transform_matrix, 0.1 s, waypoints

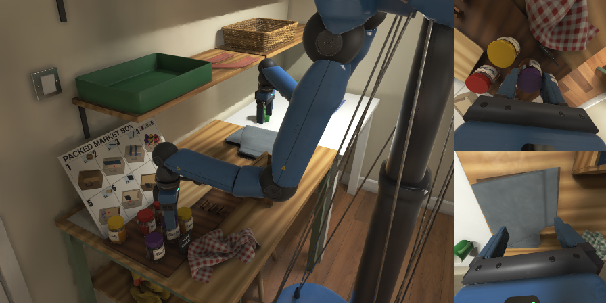R 460 -457 177, 0 0 -100, 0 100 0, 94. L 479 249 104, 0 0 -100, -47 88 0, 49. Base. Camera -58 943 815, 39 -78 -48, -89 -45 0
right matrix: -1.000 0.000 -0.001 0.460 0.000 1.000 0.000 -0.457 0.001 0.000 -1.000 0.177; gripper: 0.094
left matrix: -0.884 -0.468 -0.004 0.479 -0.468 0.884 0.000 0.249 0.004 0.002 -1.000 0.104; gripper: 0.049
base: 0.000 0.000 0.000

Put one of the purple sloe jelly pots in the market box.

right matrix: -1.000 0.000 0.000 0.460 0.000 1.000 0.000 -0.457 0.000 0.000 -1.000 0.177
left matrix: -0.886 -0.464 0.003 0.480 -0.464 0.886 0.001 0.250 -0.003 -0.001 -1.000 0.134; gripper: 0.039
base: -0.001 -0.001 0.000
